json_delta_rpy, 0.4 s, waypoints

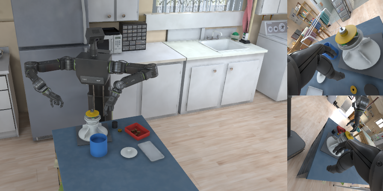R 505 -149 203, 0 0 -100, -17 98 0, 44, tips 13 11 105, 20 68 105, 6 68 105, -8 33 56, -18 33 50. L 476 225 182, 0 -1 -100, -91 41 0, 60, tips 12 -3 104, 20 -75 105, 6 -76 105, -8 -34 54, -18 -33 48. Base. Camera 2196 638 1202, -89 -9 -45, -12 99 4

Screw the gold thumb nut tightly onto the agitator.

{"right": {"position": {"x": 0.4, "y": -0.1, "z": 0.0}, "grip": 0.54, "thumb": {"thumb_x": 0.0, "thumb_y": 0.3, "thumb_z": 0.0}, "index": {"index_x": 0.0, "index_y": 0.1, "index_z": 0.0}, "middle": {"middle_x": 0.0, "middle_y": 0.1, "middle_z": 0.0}, "ring": {"ring_x": 0.0, "ring_y": -0.1, "ring_z": 0.0}, "little": {"little_x": 0.1, "little_y": 0.1, "little_z": -0.3}}, "left": {"position": {"x": -31.2, "y": 71.7, "z": -154.4}, "rotation": {"roll": 0.7, "pitch": 0.0, "yaw": 10.1}, "thumb": {"thumb_x": 0.1, "thumb_y": -0.1, "thumb_z": 0.0}, "index": {"index_x": 0.0, "index_y": -0.2, "index_z": 0.0}, "middle": {"middle_x": 0.0, "middle_y": -0.2, "middle_z": 0.0}, "ring": {"ring_x": 0.0, "ring_y": 0.0, "ring_z": 0.4}, "little": {"little_x": 0.0, "little_y": 0.0, "little_z": 1.7}}}
